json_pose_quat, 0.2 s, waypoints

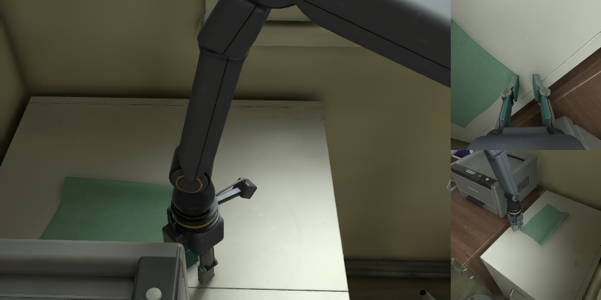R 493 -101 17, 1 0 -100, -68 73 -1, 26. Camera 435 347 739, 2 -70 -72, -100 -3 0
{"arm": {"position": [0.493, -0.101, 0.017], "rotation": [0.003, -0.367, 0.930, -0.002], "gripper": 0.026}}

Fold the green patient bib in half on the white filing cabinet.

{"arm": {"position": [0.492, -0.101, 0.036], "rotation": [-0.001, -0.367, 0.930, 0.000], "gripper": 0.044}}
